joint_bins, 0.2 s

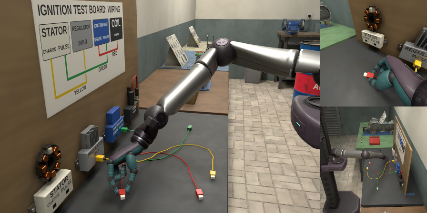R joints 18 85 58 76 -53 12 24, 639 301 34, -21 55 -81, 94 35 0, 4, tips 16 33 123, 16 62 125, 7 44 65, -10 41 58, -21 41 52. Torso joints 698. Base. Camera 384 954 515, 21 -92 -32, -98 -22 0

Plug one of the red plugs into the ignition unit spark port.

128 127 128 128 128 128 128 0 128 128 128 128 127 127 128 129 127 128 128 128 128 128 128 128 128 128 128
